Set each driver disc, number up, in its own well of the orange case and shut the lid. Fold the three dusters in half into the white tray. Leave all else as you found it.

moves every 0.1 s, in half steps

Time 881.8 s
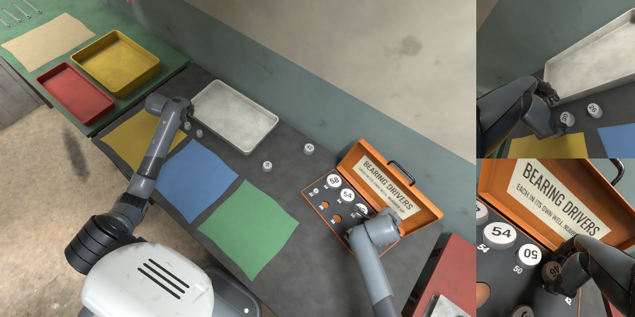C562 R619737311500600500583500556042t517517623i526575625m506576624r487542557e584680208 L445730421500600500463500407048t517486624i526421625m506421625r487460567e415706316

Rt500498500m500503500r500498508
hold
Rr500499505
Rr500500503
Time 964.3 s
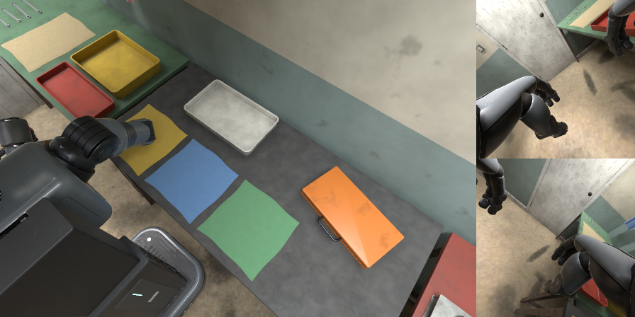C562 R322707373500600500424500565045t517516623i526578625m506577625r487541567e413702385 L291707337500600500575500434046t517485624i526422625m506422625r487460567e294703242

R503500500 B500500455
R502500501 B500500450
B500500445
B500500440
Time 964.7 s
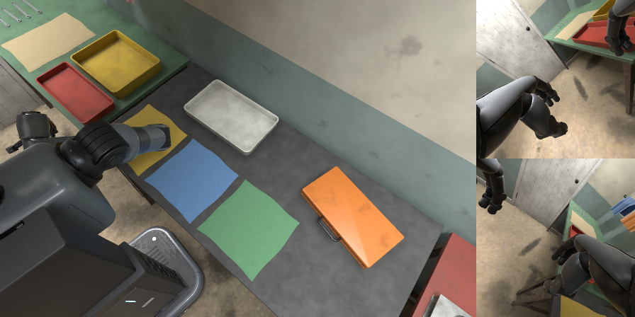C562 R336708382500600500435500576045t517516623i526578625m506577625r487541567e428702380 L300707351500600500564500423046t517485624i526422625m506422625r487460567e289703256

B500500436
B500500431
R502500501 L502500501 B500500428
B500500425
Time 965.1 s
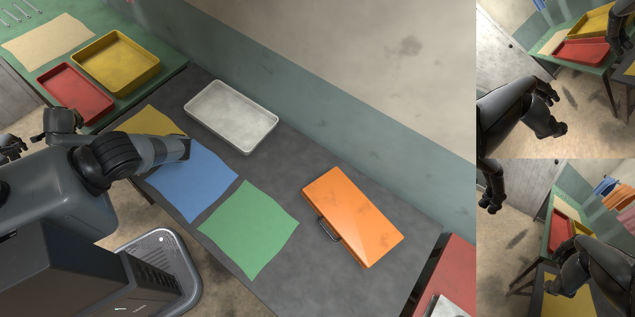C562 R358708390500600500453500588045t517516623i526578625m506577625r487541567e447702369 L315707367500600500546500411046t517485624i526422625m506422625r487460567e285703276

B500500422
B500500420
R501500498500502500500 B500500418
B500500416
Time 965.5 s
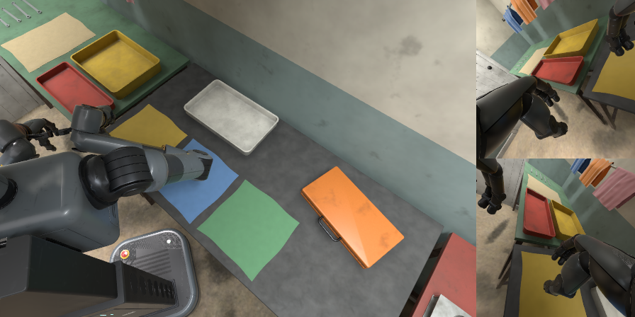C562 R384708394500600500476500597045t517516623i526578625m506577625r487541567e465702352 L337707382500600500524500403046t517485624i526422625m506422625r487460567e285703301

B500500414
B500500414
B500500415
B500500415
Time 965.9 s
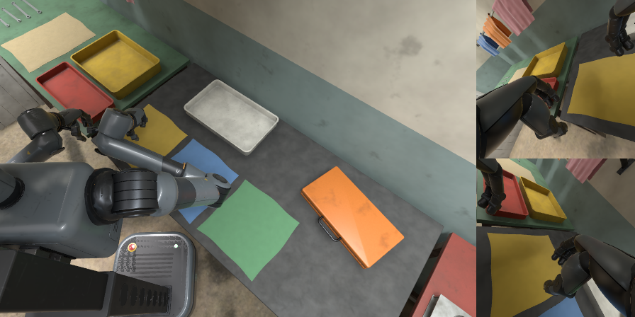C562 R412708390500600500502500600045t517516623i526578625m506577625r487541567e479702330 L364707391500600500498500400046t517485624i526422625m506422625r487460567e292703326

B500500415
B500500417
B500500419
B500500422
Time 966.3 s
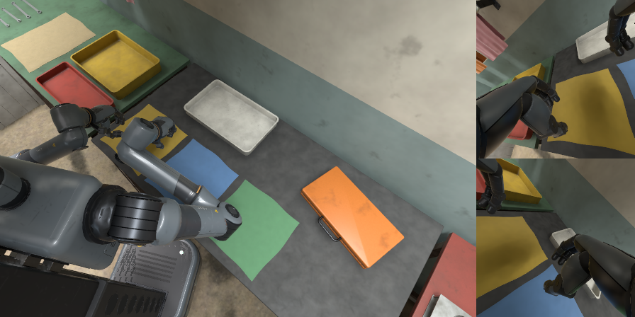C562 R437708381500600500527500596045t517516623i526578625m506577625r487541567e487702305 L390707393500600500473500404046t517485624i526422625m506422625r487460567e305703348

B500500425
B500500429
B500500432
B500500437
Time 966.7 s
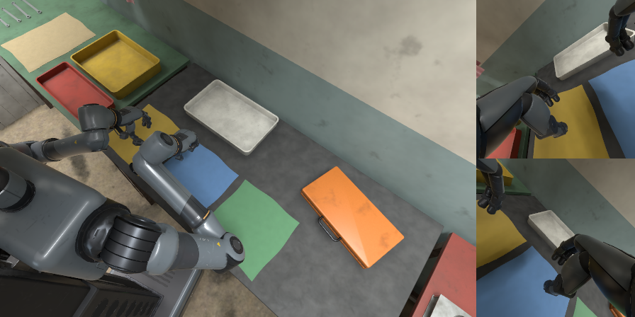C562 R456708368500600500546500589045t517516623i526578625m506577625r487541567e489702282 L413707390500600500453500412046t517485624i526422625m506422625r487460567e321703364

B500500442
R497498500 B500500446
B500500451
B500500458
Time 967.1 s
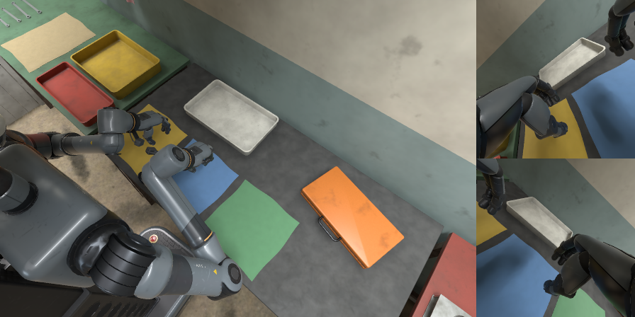C562 R468707355500600500560500580045t517516623i526578625m506577625r487541567e487702266 L429707384500600500440500420046t517485624i526422625m506422625r487460567e335703373

B500500464
L497500500 B500500469
B500500474
R499500502 B500500481
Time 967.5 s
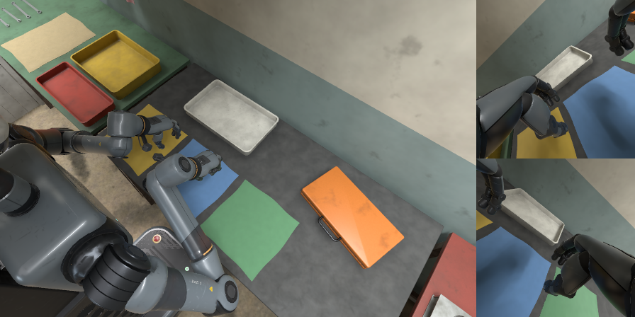C562 R474707348500600500567500574045t517516623i526578625m506577625r487541567e484702256 L438707380500600500433500426046t517485624i526422625m506422625r487460567e343703378

B500500487
R499500502498498499500 L499498502 B500500494
hold
R500500500500500500500
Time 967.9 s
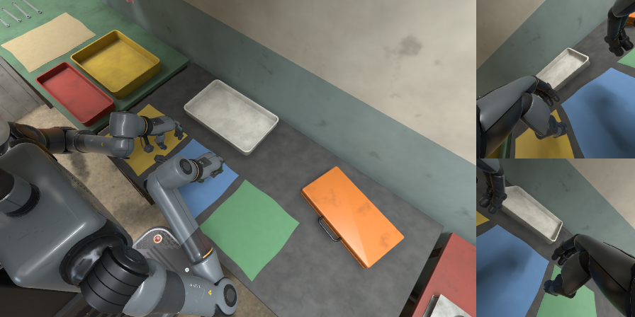C562 R475707347501600500568500574045t517516623i526578625m506577625r487541567e484702254 L439707379500600500432500427046t517485624i526422625m506422625r487460567e346703379

hold
hold
R500504500 L500504500
R498510499 L498510499
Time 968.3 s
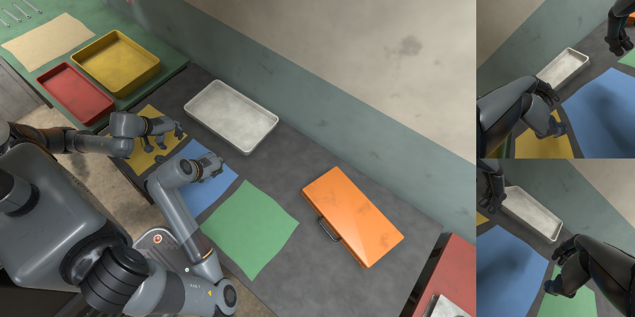C562 R475708347500600500568500574045t517516623i526578625m506577625r487541567e484702254 L439708379500600500432500427046t517485624i526422625m506422625r487460567e346703379

R500520497 L497520498
R498530496 L498530496
R496540495 L497542493
R496550495 L495552494500498500500
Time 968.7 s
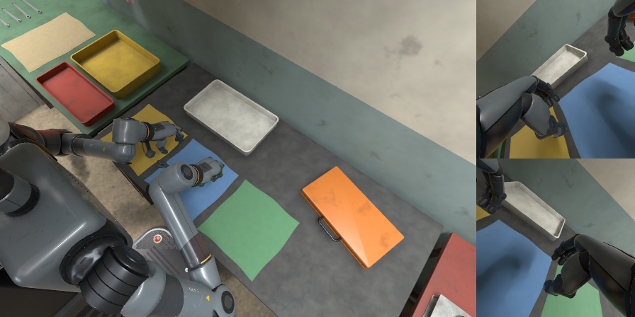C562 R474715346501600500568500574045t517516623i526578625m506577625r487541567e482702249 L438715378500600500432500427046t517485624i526422625m506422625r487460567e342704377

R497554493500498500500 L495556494
R497552493 L496554492
R497552493 L496554492
R499554494502500501500 L496556495
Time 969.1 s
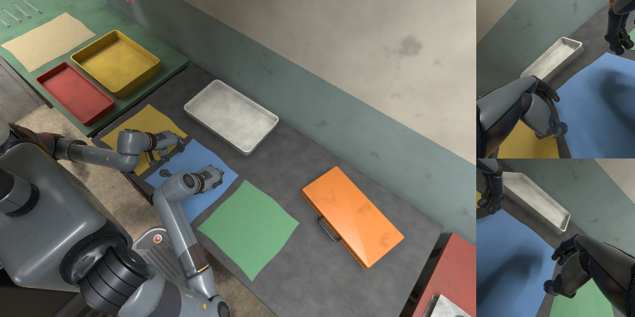C562 R474727344500600499567500574045t517516623i526578625m506577625r487541567e480702243 L437727377499600500432500426046t517485624i526422625m506422625r487460567e336704373

R500552497 L497556498e479498492
R498552499 L498554499498498499500e483498493
R500544500 L500544500e489500492
R500534500 L500536500e492500494
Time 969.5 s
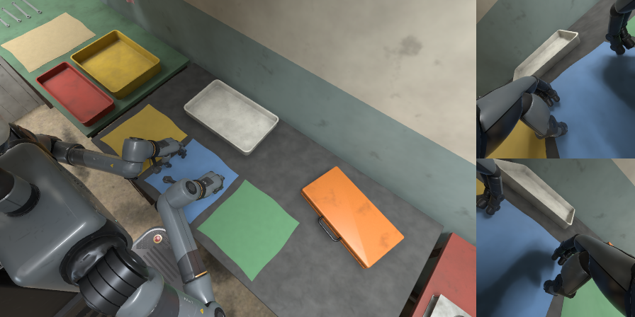C562 R474738344500600500567500574045t517516623i526578625m506577625r487541567e477703239 L437738376500600499433499426046t517485624i526422625m506422625r487460567e332704371

R500524500 L500524500
R500514500 L500514500
L500506500
R500502500
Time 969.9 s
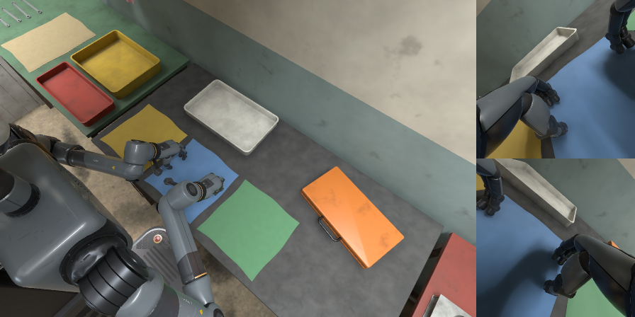C562 R473740344500600500567500574045t517516623i526578625m506577625r487541567e477703238 L437741376500600499433500426046t517485624i526422625m506422625r487460567e331704371

hold
hold
L500500500
R500502500 L500502500
R500504500 L500504500
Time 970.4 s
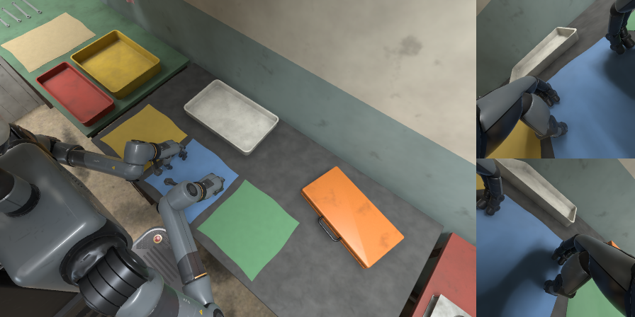C562 R474741344500600500567500574045t517516623i526578625m506577625r487541567e476703238 L437741376500600499433500426046t517485624i526422625m506422625r487460567e331704371

R498504499 L500506500
R500506500 L500506500
R500506500 L498506499
R499506502 Lm500500499
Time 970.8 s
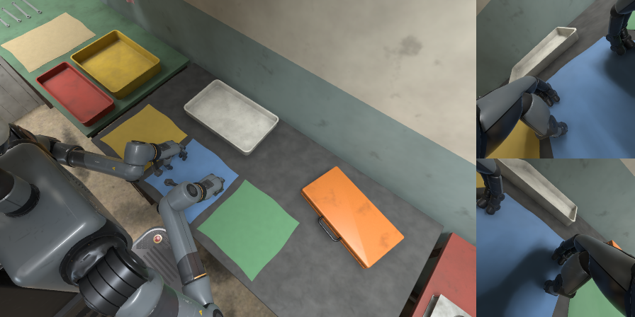C562 R473742344500600500567500574045t517516623i526578625m506577625r487541567e476703238 L437742376500600500433500426046t517484624i526422625m506422625r487460567e331704370

R499504502
R500504500 L500506500
R500506500 Li500500499m500501500
Rm500501500
hold
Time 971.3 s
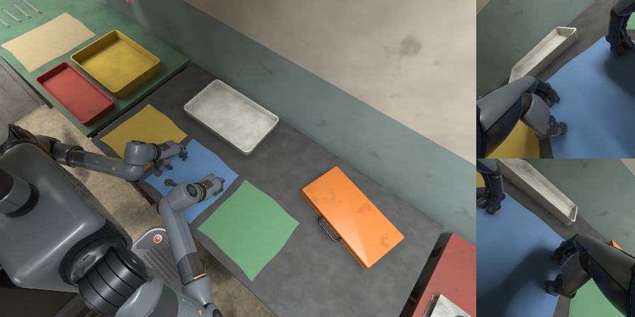C562 R473742344500600500567500574045t517516623i526578625m506577625r487541567e476703238 L437742376500600499433500426045t516484624i526422624m506422624r487460567e331704370

Rt500502500i500498500m500499500 Lt501498500i500502500m500502500
Rt500506500m500497500r500500499 Lt501492499i500503500m500503499r500500499
Rt501513499i500494500m500494499r500500497 Lt501484498i499507500m500507499r500500497
Rt501519497i499492499m500491498 Lt502477496i499510499m500510498
Rt502521496i499491499m500491498r500500497 L500506503t502476495i499511499m500510498r500500497
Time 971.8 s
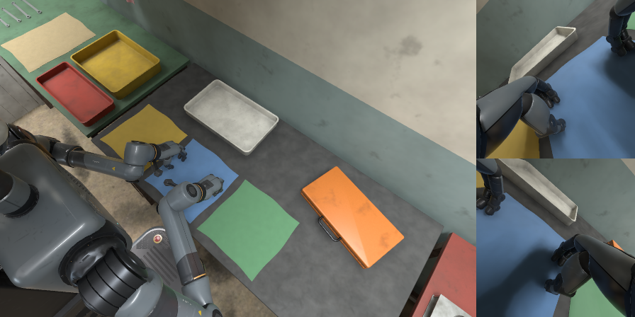C562 R473742344500600500567500574035t517521623i526572624m506572624r487541564e476703238 L437742376500600499433500426028t517472622i526427624m506429623r487460564e331704370

R503504502t502519496i499492498m500492498r500500497 Lt501486497i499510499m500508499r500500497
Rt500507499i500495500m500496500r500500497 Lt499516503i500497501m500494502r500500503
R500500500t499499501i500497500r500500497 L500500500500500500500i500495501
Rm500499501r500500497 Li501493501
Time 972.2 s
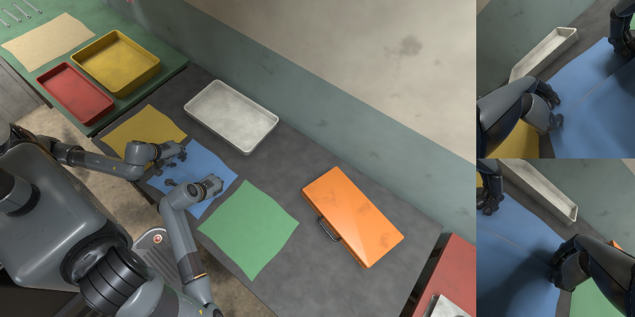C562 R473742344500600500567500574013t518537620i525567624m506565623r487541561e476703238 L438742376501600500433500426027t517472623i526430625m506429624r487460565e331704370

R500500500t500499501i500497500m500498501
Rt500501500i500497500m500497500r500501497 Lt500504500i500495500
Rt500502500i500497500
Rt500502500i500497500m500498500 Lt500504501
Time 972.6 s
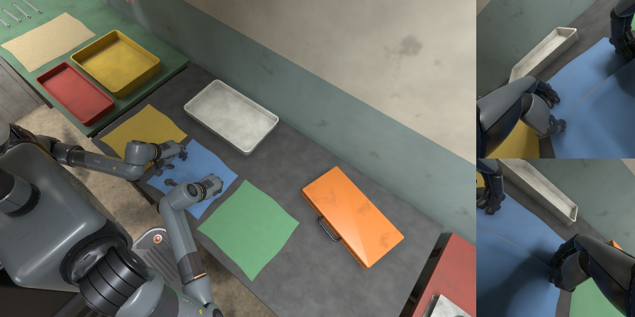C562 R473742344500600500567500574011t518536621i525564624m506563623r487541558e476703238 L438742377501600500433500426036t517479623i526425625m506427624r487460566e331704370

Rt500499501r500501499
Ri500499500r500501500
Rt500497501r500500501 Lt500504500i500501500
Rr500500502 Lt500501500i500503500m500501500
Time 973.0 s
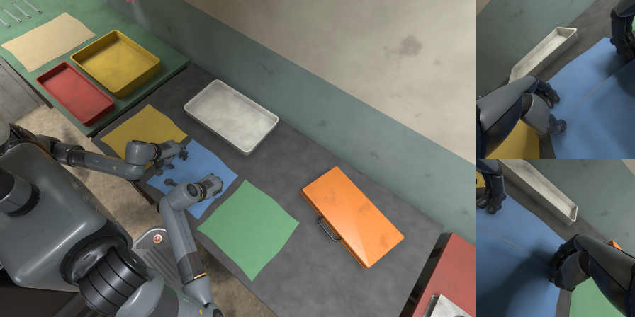C562 R473742344500600500567500574011t518535622i525563624m506562623r487542558e476703238 L438742377501600500433500426038t517479624i526423625m506426624r487460566e331704370

R500502500t499497501i500501500m500501501r500499503 Lt500497500i500502500
R500504500t499495501i500502500m500503501r500499505 L498504499t500490498i500504499m500504499r500500498
Rt499493502i500503501m500504501r500499505 Lt501484497i500506499m500507498r500500497
R498506499m500504501r500500506 L500506500i500506499
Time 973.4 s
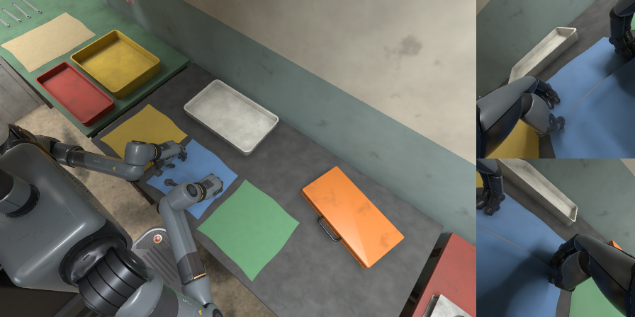C562 R473742344500600500567500574014t517533623i525564624m506564624r487541563e476703238 L438742376501600500433500426023t517469622i526427624m506431623r487460564e331704370

Rt499492502i500503501m500504501r500499505 Lt501493499m500503500r500500497
Rt499491501 Lt500501501r500500497
Rt499490501m500503500 L498506499t499504501i500502500
Rt499489501i500503500 Lt499504501r500500497
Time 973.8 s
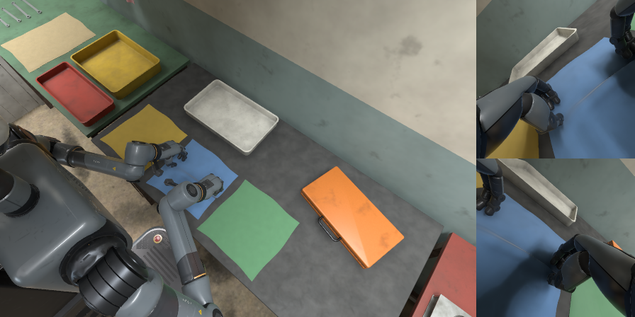C562 R473742344500600500567500574019t517530623i525565625m506566624r487540567e476703238 L438742377501600500433501426019t518467622i526428624m506433623r487460561e331704370

Lt499504501r500499498
R500506500t500491502m500502501 Lt500504501i500501500r500499500
Rt500494501 Lt500504501r500499502
Rt501502500i500498500m500498500r500500499 Lt500505502m500499501
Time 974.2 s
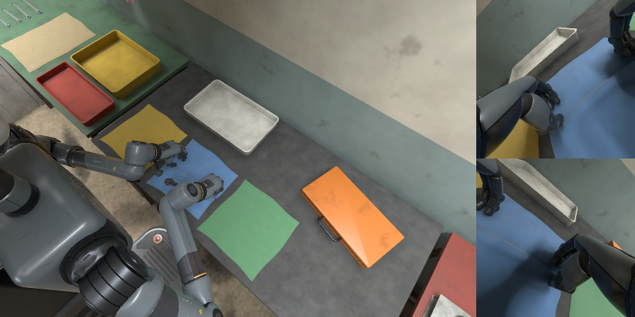C562 R474742344500600500567500574022t517528623i525567624m506567625r487540567e476703238 L438742377501600500433501426020t518468622i526429624m506433623r487459561e331704370

Rt501508498i500495499m500496498r500500497 Lr500500503
Rt501513496i499492498m500493497 Lt500503501i500502500m500500501
Rt503523493i499488497m500489496r500500497 L498508499t500493498i499507499m500505498r500500501
Rt503526490i499487496m500489496r500500497 Lt502482493i499512497m500511496r500500498
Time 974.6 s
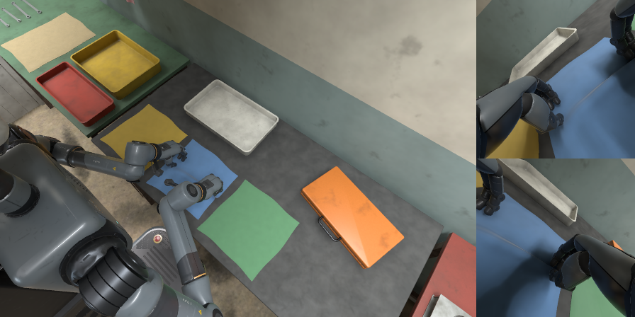C562 R473743344500600500567500574000t518544619i525559623m506559621r487540564e476703238 L438742377501600500433501426017t517466622i526431624m506434623r487459563e331704370

Rt503519492i499488496m500491497r500500497 L498506499t503475489i499516496m500515494r500500497
Rt502514493i499489496m500492497r500500497 Lt503479491m500511496
R500504497t502513494i499488496m500493498r500500497 Lt501489495i499510497m500507498r500500497
R500500500t502513494m500493498 L500500500500500500500t497519508i500495502m500493505r500501506
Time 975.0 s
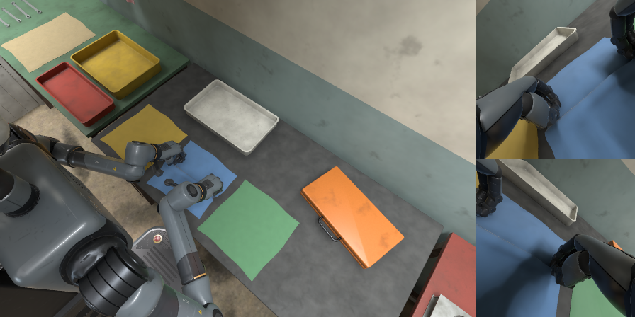C562 R473743344500600500567500574000t519549617i525558623m506554620r487540560e476703238 L438743376501600500433500426000t519448616i525439622m506446620r487459560e331704370

Rt502513494i499487496m500493498r500501497 Lt498515508i500498502m500496505
Rt502513494i499486495m500493497 Lt498513507m500498504
Rt502514494m500493497 Lt499502503i500499502
Rt502514493i499486494m500492496r500501499 Lt500499501i500501501m500503501
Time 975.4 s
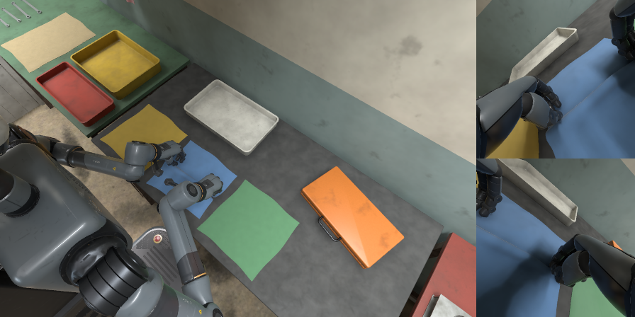C562 R473742344500600500567500574000t519550618i524557624m506553621r487541558e476703238 L438742376501600500433501426003t517460623i525438624m506443624r487460567e331704370

Ri499485494 Lt500498501i500503501m500504501
Rt502515492m500491496r500501499 Li500504500m500502500
R500500500r500501499 L500502500t500507500i500502500m500496500
R500498500 L498496499500500503500
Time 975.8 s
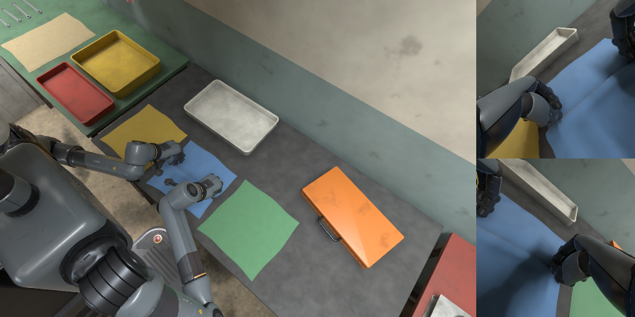C562 R473742344500600500567500574000t518550618i524557624m506553622r486542556e476703238 L438742377501600500433500426002t517461624i525441625m506443625r487460567e331704370

R500494500i499484494 L500490500500500503500t500509500m500495500
R500490500 L500482500499500502500t500503500m500499500
R500488500 L500480500t500505500i500495500m500495500
R500488500t502516492m500491495 L500482500t500509500i501489500m500491500
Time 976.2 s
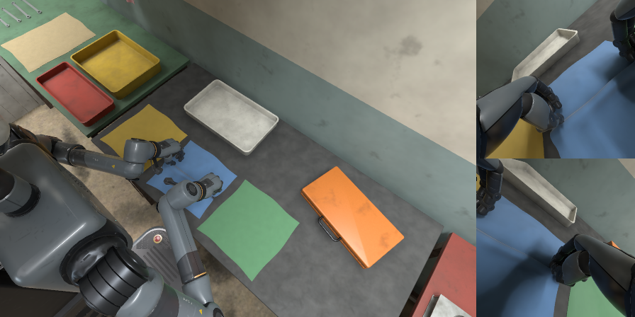C562 R473740344500600500567500574000t518550618i524556624m506552622r486543556e476703239 L438739377500600500433499426013t517468624i525439625m506438625r487460567e332705371

R500488500i499484493 L500486500t500514500i501484500m500485500
R500488500 L501488498t500517500i502482500m500483500
R500490500t502517491 L500490500t500518500i502482500m500482500
R500494500 L500492500t500517500i502484500m500484500
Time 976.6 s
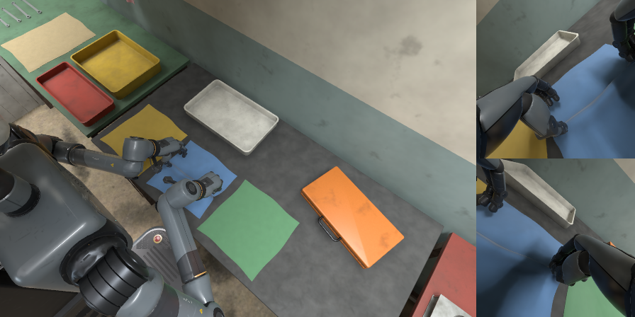C562 R473738344500600500567500574000t518550619i524557624m506552622r486543556e476703239 L438736376500600500433499426053t517487624i527418625m506418625r487460567e333705371

R500496500m500491495
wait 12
Ri499483493
hold
hold
Rm500490495
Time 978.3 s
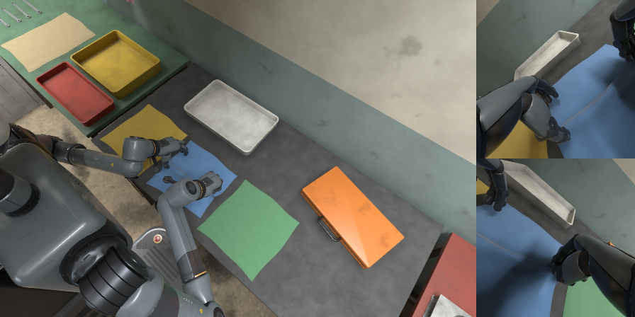C562 R473738344500600500567500574000t518550619i524556625m506552622r486543556e477703239 L438736376500600500433499426069t517496624i527410625m506410625r487460567e333705371

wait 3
L500502500
L500504497
L496508495
L495512494501500498500
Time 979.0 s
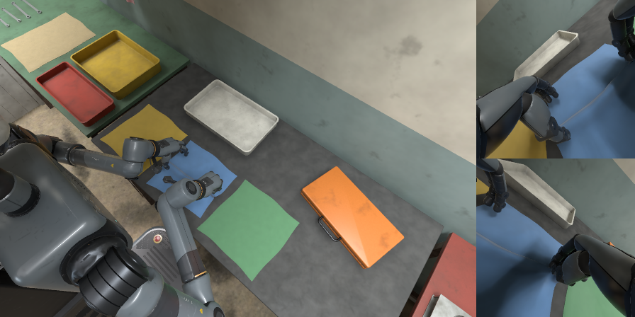C562 R473738344500600500567500574000t518550619i524556625m506552622r486543556e477703239 L437737376500600500433499426069t517496624i527410625m506410625r487460567e333705371

L496516492
L497514493
L498512496
L498510499
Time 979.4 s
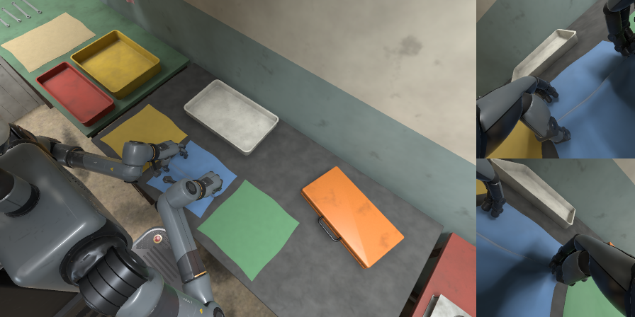C562 R473738344500600500567500574000t518550619i524556625m506552622r486543556e477703239 L437740375500600500433500426069t517496624i527410625m506410625r487460567e331705370

L500506500
L500504500
hold
hold
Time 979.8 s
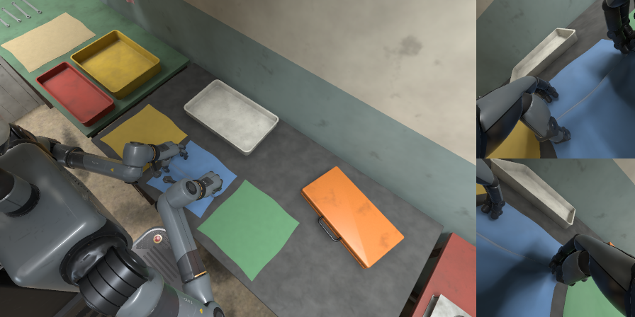C562 R473738344500600500567500574000t518550619i524556625m506552622r486543556e477703239 L437741375500600500433500426069t517496624i527410625m506410625r487460567e331705369

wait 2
L500502500
L500504500
L500506500
L500508500
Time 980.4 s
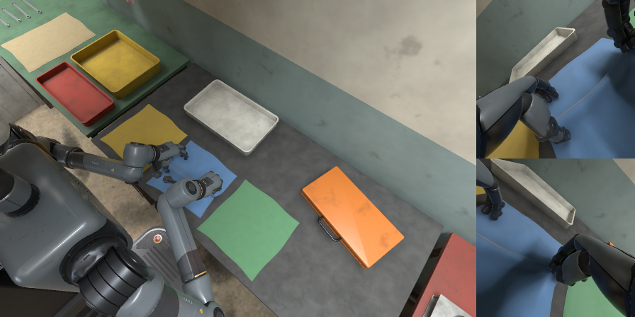C562 R473738344500600500567500574000t518550619i524556625m506552622r486543556e477703239 L437742375500600500433500426069t517496624i527410625m506410625r487460567e331705369

L500508500
L500508500
L500510500m500499500
hold
L500508500
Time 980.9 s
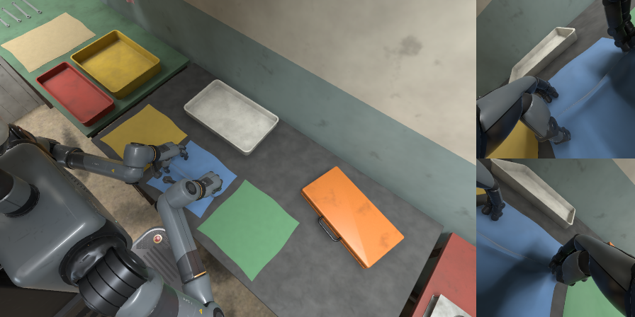C562 R473738344500600500567500574000t518550619i524556625m506552622r486543556e477703239 L437742375500600500433500426070t517497624i527410625m506411624r487460567e331705369

Lt500499500m500500501
Lt500494500i500505500m500505500
L498506499
Lm500505500
L500508500t500494500i500505500
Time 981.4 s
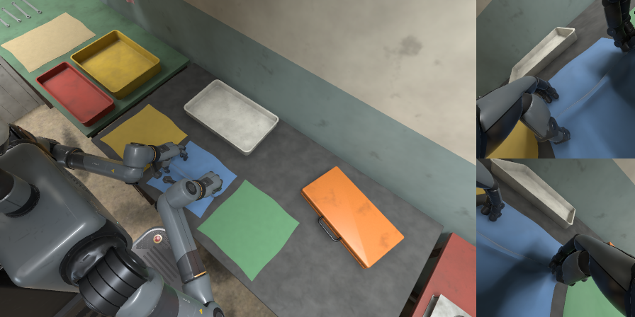C562 R473738344500600500567500574000t518550619i524556625m506552622r486543556e477703239 L437742375500600500433500426066t516496623i527414625m506412624r487460567e331705369

Lt500499500m500505500
Li500505500
Li500505500m500505500
hold
Li500505500m500505500
Lm500505500
Li500505500
Li500505500m500505500
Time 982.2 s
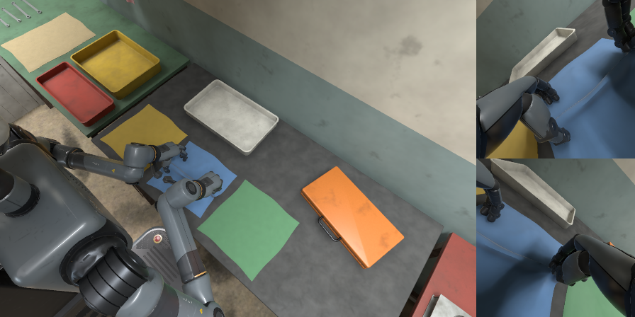C562 R473738344500600500567500574000t518550619i524556625m506552622r486543556e477703239 L437742375501600501433501426063t516498623i527420625m506416624r487460567e331705369

hold
L497508498i500505500m500505500
Lm500505500
Lm500505500
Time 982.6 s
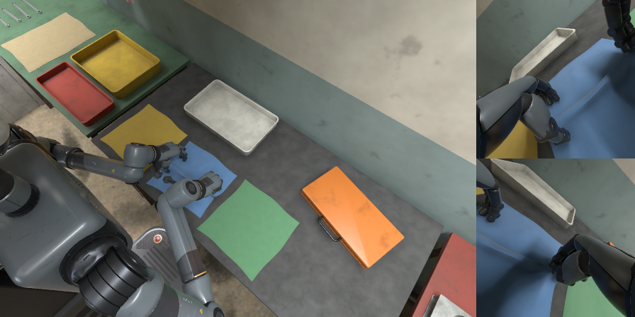C562 R473738344500600500567500574000t518550619i524556625m506552622r486543556e477703239 L437742375501600501433501426061t516498623i527421625m506420625r487460567e331705369

Li500501499m500505500
Lm500505500
Lm500505500
Lt501494501i500501500m500502500
Lt501490501i500503500m500504499r500500498
Lt501487501i500505500m500505499r500500497
Lt501488500
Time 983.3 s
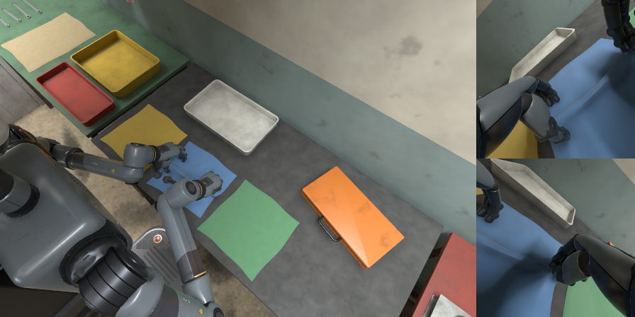C562 R473738344500600500567500574000t518550619i524556625m506552622r486543556e477703239 L437742374500600500433500426055t516495624i526424624m506423624r487460565e331705369

Lt501489500m500504500r500500497
Lt501489500i500503500r500500497
Lt501489500i500504500m500503500
Lt501489500r500500497
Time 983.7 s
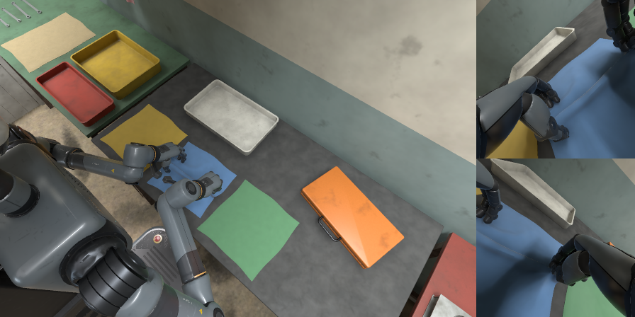C562 R473738344500600500567500574000t518550619i524556625m506552622r486543556e477703239 L437742374500600500433500426049t516492624i526426624m506427624r487460561e331705369

Lt501489499m500503499
Lt501488499i500504499m500503499r500500497
Li500505499m500504499r500499498
Lt501489500i500506500m500504500r500499498
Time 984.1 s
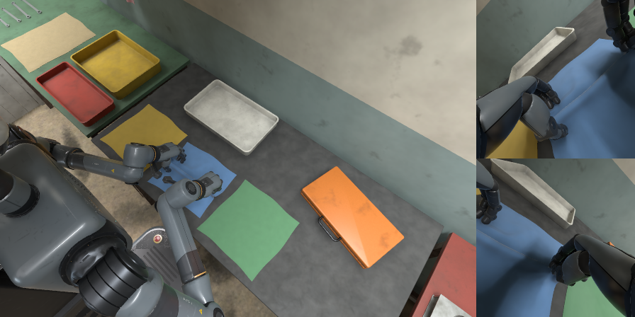C562 R473738344500600500567500574000t518550619i524556625m506552622r486543556e477703239 L437742374500600500433500426041t516488623i526430624m506430623r487459558e331705369

Li500504500
Lt501489499i500504500m500503500r500499499
Lt501488499m500503500
Li500504500m500503500r500499499
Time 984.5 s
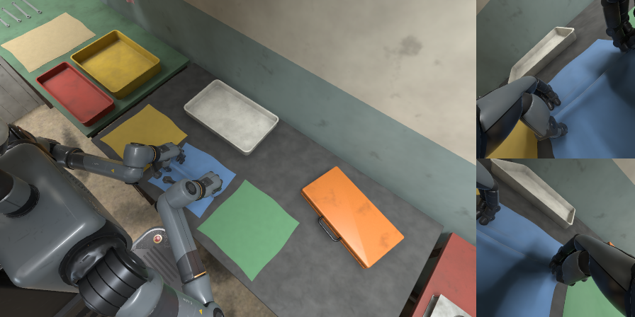C562 R473738344500600500567500574000t518550619i524556625m506552622r486543556e477703239 L437742374500600499433500426036t516486623i525433624m506433623r487458557e331705369

Lt502488499i500504500m500503500r500499499
Lm500503500
Lt502489499i500504499m500504499
Lt501490499i500505499m500504499
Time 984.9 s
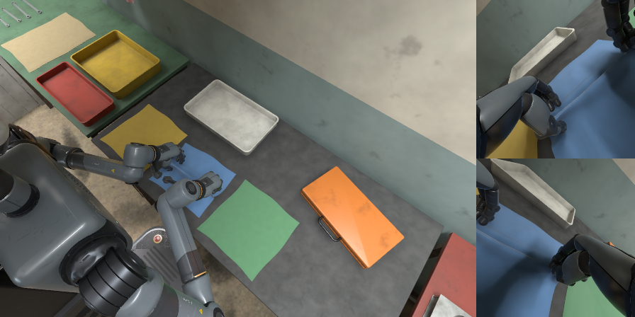C562 R473738344500600500567500574000t518550619i524556625m506552622r486543556e477703239 L437742374500600500433500426028t516481623i525436624m506437623r486457556e331705369

Lt501490499
Lt501490499i500503500m500502500
Lt501490499i500502500m500502500
Li500502500m500502500
Lt501489499i500502500m500503500
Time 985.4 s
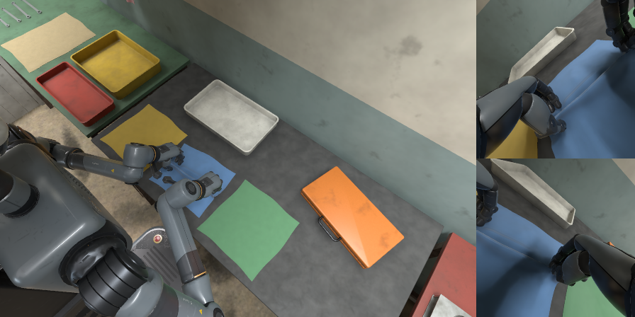C562 R473738344500600500567500574000t518550619i524556625m506552622r486543556e477703239 L437742374500600499433500426023t516480624i525441624m506440623r486457556e331705369

Li500502500
Lt501488498i500502500m500503500
Lt501487498i500503500m500503500
L501506506t502481495i500506498m500506498r500500501
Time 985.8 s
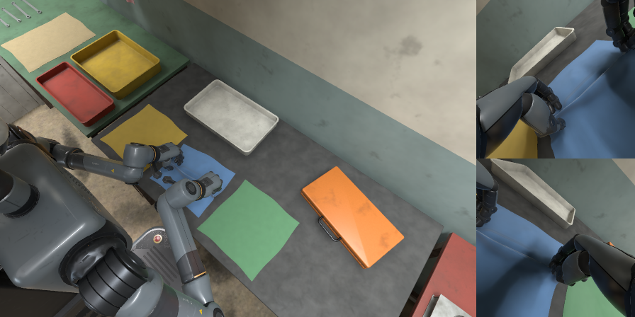C562 R473738344500600500567500574000t518550619i524556625m506552622r486543556e477703239 L437742374500600500433500426015t516474623i524443624m506443623r486457556e331705369

Lt503475493i499509497m500509496
L499504502i499509497m500509497
hold
Lt502488496i499507498m500506498r500500499
